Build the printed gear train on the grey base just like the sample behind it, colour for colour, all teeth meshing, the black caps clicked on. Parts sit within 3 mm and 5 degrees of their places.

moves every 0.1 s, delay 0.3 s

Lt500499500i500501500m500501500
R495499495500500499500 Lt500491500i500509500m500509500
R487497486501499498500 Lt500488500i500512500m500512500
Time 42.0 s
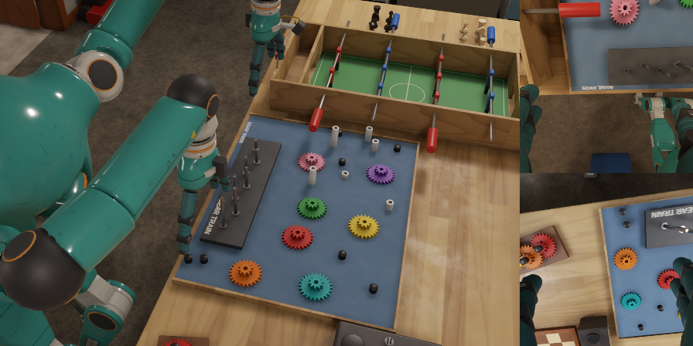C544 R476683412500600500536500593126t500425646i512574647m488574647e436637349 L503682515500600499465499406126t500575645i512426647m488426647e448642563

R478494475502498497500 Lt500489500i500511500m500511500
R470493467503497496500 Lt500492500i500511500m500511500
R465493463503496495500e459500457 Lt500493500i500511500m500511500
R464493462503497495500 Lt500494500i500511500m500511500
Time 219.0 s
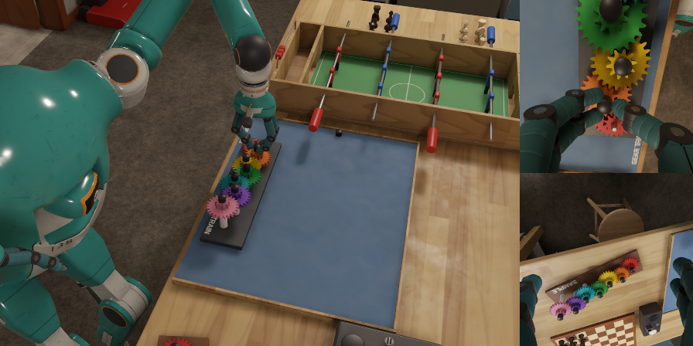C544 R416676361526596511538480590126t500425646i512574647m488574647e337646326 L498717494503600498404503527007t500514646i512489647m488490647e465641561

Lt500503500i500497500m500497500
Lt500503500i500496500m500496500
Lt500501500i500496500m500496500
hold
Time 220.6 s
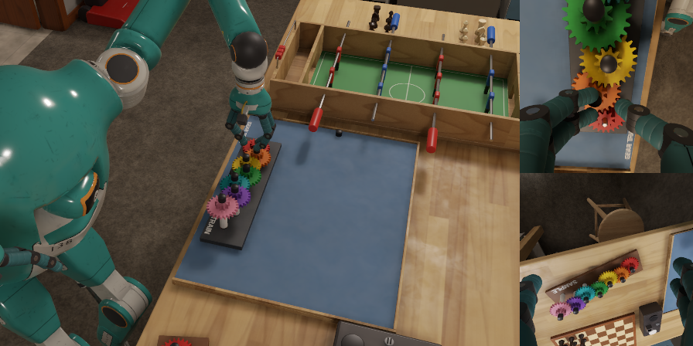C544 R416676361526596511538480590126t500425646i512574647m488574647e336646326 L495715495501600499404501528016t500517646i512484646m488484647e463640561

hold
Lm500498501
L499504500500500501500
L498502501m500497501
L498498501i500498502
L498497500
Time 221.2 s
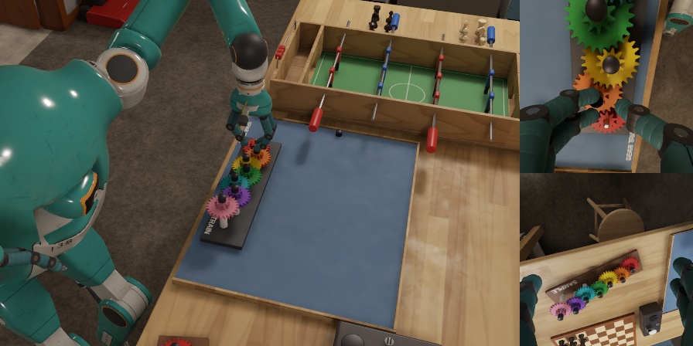C544 R416676361526596511538480590126t500425646i512574647m488574647e336646326 L496716495501600499404502528015t500517646i512485646m488486646e464640561

L499498500
Li500501499m500501500
hold
Lt500501500i500500499m500500499
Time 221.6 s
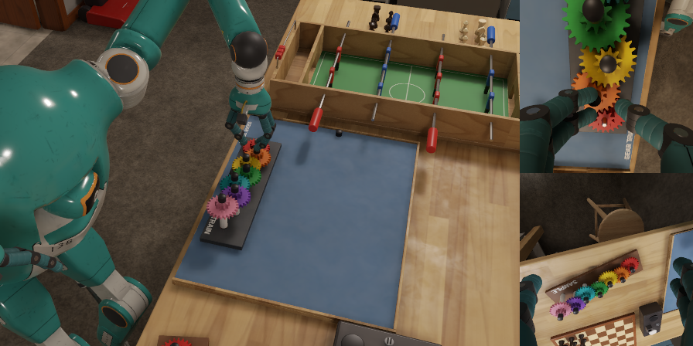C544 R416676361526596511538480590126t500425646i512574647m488574647e337646326 L495715495501600499404501528017t500517646i512483647m488483647e463640561

L504494501502494500500t500502500i500498500m500498500
L509487503504486500500
L514487505506478500500i500498500
L518490507509472499500
L520492508510468498500
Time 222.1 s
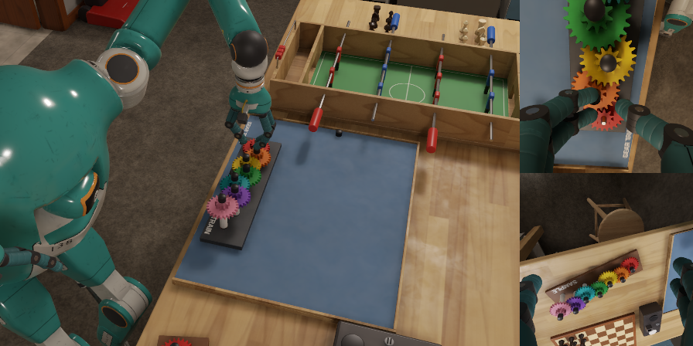C544 R416675361526596511538480590126t500425646i512574647m488574647e337646326 L496713495501600501402500521018t500518646i512483647m488483646e464640561

L520494507510468496500
L520495507511468495500
L520495508511468494500
L520496508510469492500
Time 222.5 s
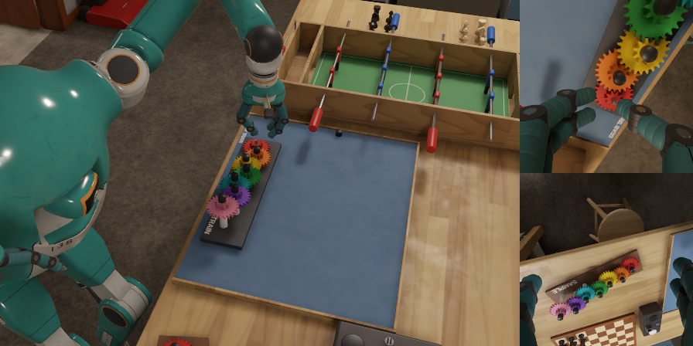C544 R416676361526596511538480590126t500425646i512574647m488574647e337646326 L503709498499599512401501484020t500519646i512482647m488482647e471642558

L519496507510469491500
L519496507511469490500
L520497508511470489500
L518497506509474490500
